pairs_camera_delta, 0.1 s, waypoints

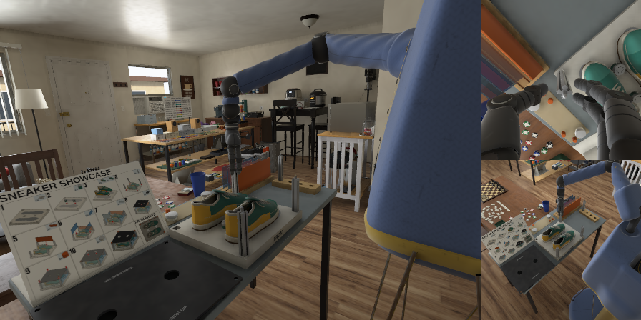R -28 38 1183, 5 98 20, 16 19 -97, 46, tips 0 -35 177, 15 33 178, -15 33 179. Base. Camera 476, -4 -97 -23

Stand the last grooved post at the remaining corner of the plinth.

position x=+14 y=-51 z=+3 rotation rx=+0.1 ry=+0.5 rz=+0.1 grip=+1 thumb thumb_x=+0 thumb_y=+0 thumb_z=+0 index index_x=+0 index_y=+0 index_z=+0 middle middle_x=+0 middle_y=+1 middle_z=+0 | base forward=+0 left=+0 turn_left=+0.0
